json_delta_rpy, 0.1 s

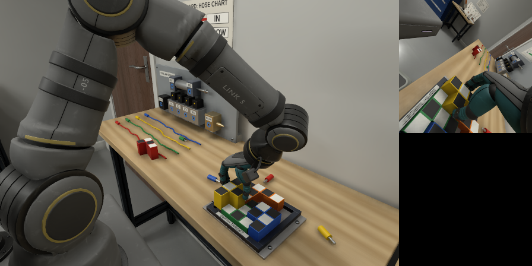R 395 -18 61, 4 0 -100, 2 100 0, 46, tips 10 11 105, 18 69 106, 3 69 107. Base. Camera 67 -313 407, 56 72 -42, 78 -62 -3

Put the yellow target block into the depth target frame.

{"arm": {"position": {"x": 0.8, "y": 0.1, "z": -1.7}, "grip": 0.38}}
